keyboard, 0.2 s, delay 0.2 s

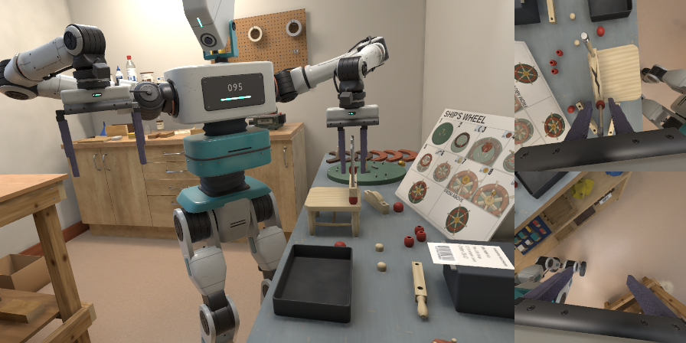R -341 145 728, 0 100 0, -87 0 -49, 128. L 239 248 885, 0 100 0, -96 0 26, 39. Base. Camera 392, -2 25 97, 100 9 0

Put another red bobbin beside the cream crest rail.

L> x39
